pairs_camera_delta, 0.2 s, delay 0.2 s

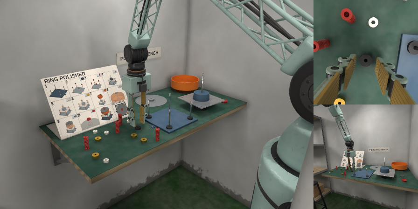R -97 78 1280, -1 92 39, 78 -24 58, 46. Base. Camera 625, 1 -92 -39

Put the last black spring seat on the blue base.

position x=+0 y=+18 z=+7 rotation rx=+0.1 ry=+0.0 rz=+0.0 | base forward=+0 left=+0 turn_left=+0.0
